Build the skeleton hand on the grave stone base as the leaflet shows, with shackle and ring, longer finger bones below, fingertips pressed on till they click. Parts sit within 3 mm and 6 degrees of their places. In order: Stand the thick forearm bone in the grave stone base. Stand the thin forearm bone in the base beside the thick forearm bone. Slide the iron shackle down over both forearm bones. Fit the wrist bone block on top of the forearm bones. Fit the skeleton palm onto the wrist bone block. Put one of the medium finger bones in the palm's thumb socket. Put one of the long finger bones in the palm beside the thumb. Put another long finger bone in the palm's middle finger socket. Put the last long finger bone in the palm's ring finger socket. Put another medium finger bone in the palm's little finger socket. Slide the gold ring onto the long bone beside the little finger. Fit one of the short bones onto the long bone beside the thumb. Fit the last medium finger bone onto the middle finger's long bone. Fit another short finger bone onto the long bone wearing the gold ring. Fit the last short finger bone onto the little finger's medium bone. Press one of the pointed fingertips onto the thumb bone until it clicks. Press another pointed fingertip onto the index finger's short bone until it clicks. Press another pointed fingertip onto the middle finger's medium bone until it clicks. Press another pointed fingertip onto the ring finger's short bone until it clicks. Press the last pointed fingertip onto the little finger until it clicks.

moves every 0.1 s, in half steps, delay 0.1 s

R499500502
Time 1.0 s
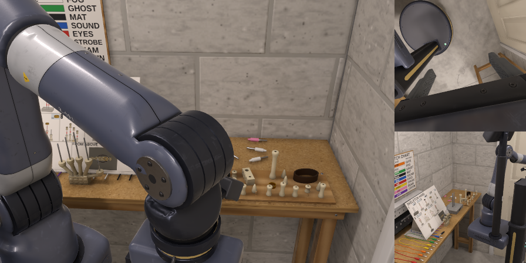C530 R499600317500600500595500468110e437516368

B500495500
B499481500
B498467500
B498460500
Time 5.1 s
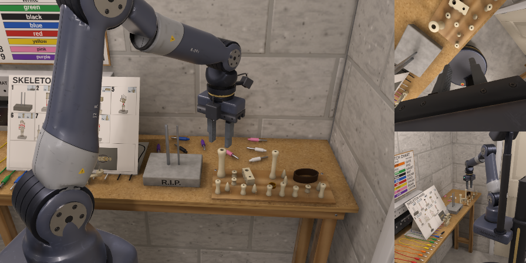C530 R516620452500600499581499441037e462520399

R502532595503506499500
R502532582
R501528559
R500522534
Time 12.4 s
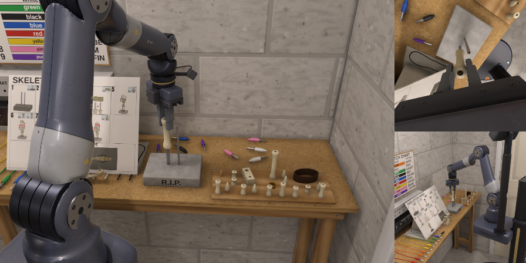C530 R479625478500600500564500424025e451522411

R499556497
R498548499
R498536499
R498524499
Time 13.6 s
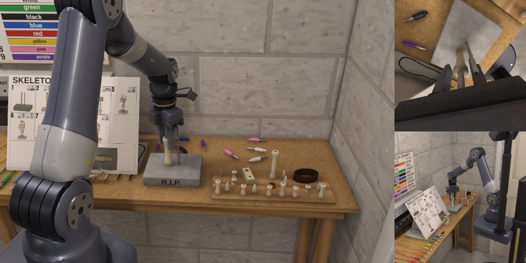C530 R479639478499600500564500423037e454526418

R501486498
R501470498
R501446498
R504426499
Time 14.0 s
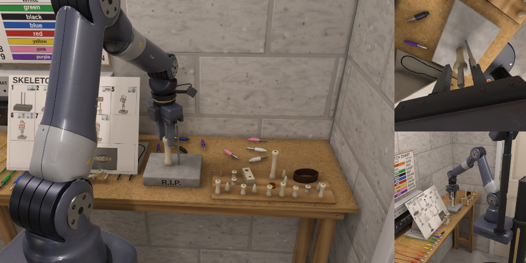C530 R479635478499600500564500424037e454525417

R515422498500502500500
R531430495500506500500
R559450491500510500500
R587468489500514500500
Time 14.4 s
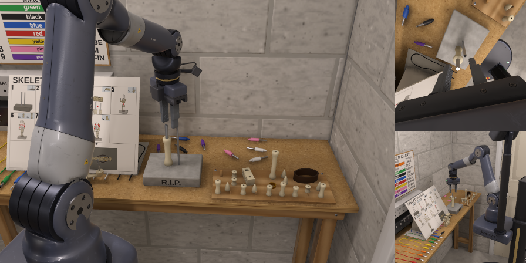C530 R483619477500600500562500422037e452522410

R602488488500516500500
R607500487500518500500
R605510486500522500500
R605516486500522500500
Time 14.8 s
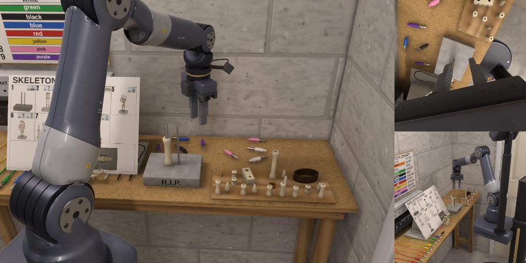C530 R505617475499600500552501414037e460524411

R603520486499522497500
R603524486499522497500
R600528487501522498500
R600532487501520498500
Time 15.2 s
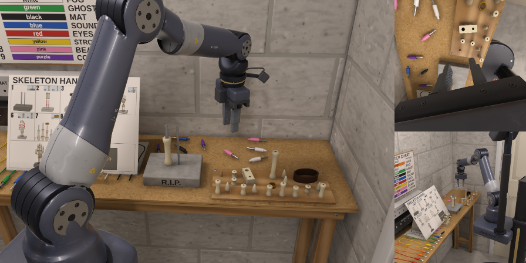C530 R528622472499600500537500407037e472531415

R598534487501520498500
R596538488500518500500
R585540489500514500500
R572540491501510498500
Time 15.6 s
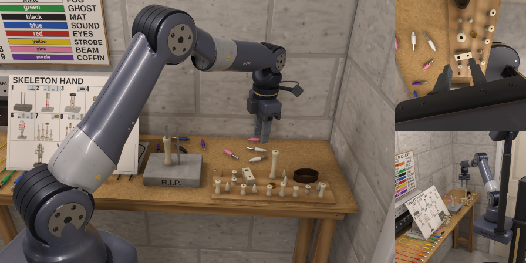C530 R549630469499600500523500403037e487541418

R548534494501506498500
R524526497501504498500
R507512498
R501502498
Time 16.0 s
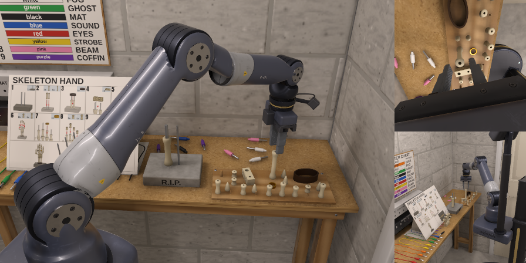C530 R558637468499600500519500402037e495550420

hold
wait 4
R496496499
hold
R498498499
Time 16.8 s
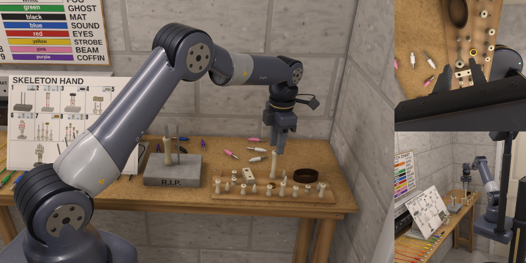C530 R558637468500600500519500402037e495550420

hold
hold
R498510499500500500495
R498522499
R498532499
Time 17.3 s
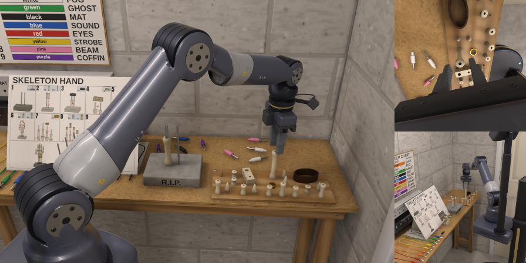C530 R558638469500600500519500402034e495550420

R500534500503500499500
R498528499
R499518497
R499508497500500500500
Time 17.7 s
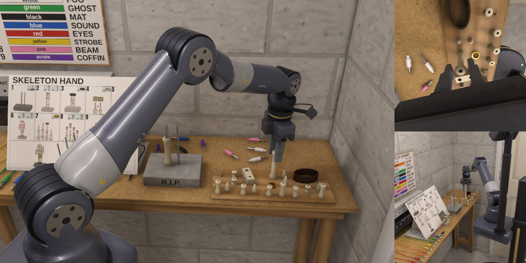C530 R558645469500600501519501402032e496553421

hold
hold
R498498499500500500469
hold
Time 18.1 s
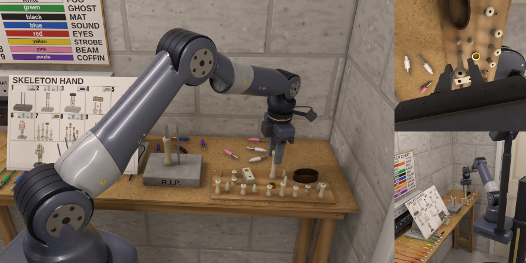C530 R558646469500600501519501402031e496553421

hold
hold
R499496497
R499486497
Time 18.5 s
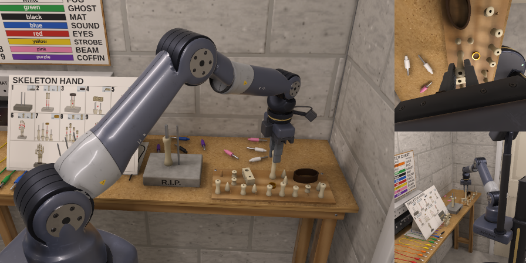C530 R558646469500600501519501402018e496553422

R499470497
R496446499500502500500
R487426500500504500500
R468416503500508500500
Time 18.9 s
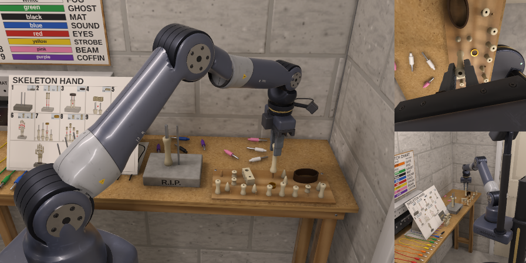C530 R557638469500600501518501402018e495551420

R446416504500514500500
R429420507500518500500
R420428509500520500500
R414436509499522502500
